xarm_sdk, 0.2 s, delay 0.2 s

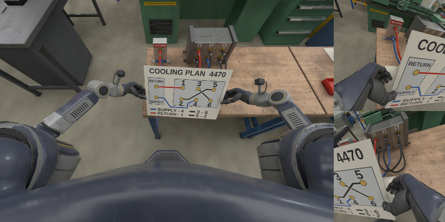R 425 -304 984, -7 76 -65, 91 -22 -36, 29, tips 15 25 125, 21 69 125, 3 69 125, -12 70 122, -28 71 109. L 454 124 987, -18 -74 -65, -93 -10 37, 30, tips 15 -24 124, 21 -69 125, 4 -69 125, -13 -70 121, -27 -72 109. Base. Head 0 66. Camera 92 0 1581, 41 0 -91, 0 -100 0
right.set_servo_cartesian([424.6, -304.2, 984.2, -151.0, -42.3, 55.9])
right.set_gripper_position(256)
right.move_thumb(15.1, 24.8, 124.9)
right.move_index(20.7, 68.7, 125.1)
right.move_middle(3.4, 68.8, 125.1)
right.move_ring(-12.4, 70.1, 121.8)
right.move_little(-28.0, 71.4, 108.9)
left.set_servo_cartesian([453.9, 124.0, 986.8, 150.6, -42.0, -63.2])
left.set_gripper_position(267)
left.move_thumb(14.9, -24.2, 124.4)
left.move_index(20.7, -69.4, 125.2)
left.move_middle(4.1, -69.2, 124.8)
left.move_ring(-12.5, -69.9, 121.5)
left.move_little(-27.5, -71.6, 109.3)
base.move(0.0, 0.0, 0.0)
head.move(0.0, 65.9)

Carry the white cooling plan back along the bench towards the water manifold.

right.set_servo_cartesian([416.1, -277.0, 964.4, -151.0, -42.2, 55.9])
right.set_gripper_position(176)
right.move_thumb(15.1, 30.2, 123.8)
right.move_index(20.7, 65.2, 125.1)
right.move_middle(4.1, 63.8, 125.1)
right.move_ring(-12.4, 64.0, 121.8)
right.move_little(-27.0, 66.4, 108.9)
left.set_servo_cartesian([439.6, 94.1, 963.9, 150.2, -42.0, -62.8])
left.set_gripper_position(185)
left.move_thumb(14.9, -29.6, 124.4)
left.move_index(20.7, -65.9, 125.2)
left.move_middle(4.1, -65.7, 124.8)
left.move_ring(-12.5, -64.4, 121.5)
left.move_little(-27.5, -66.1, 109.4)
base.move(0.1, -0.1, 0.0)
head.move(0.0, 65.8)
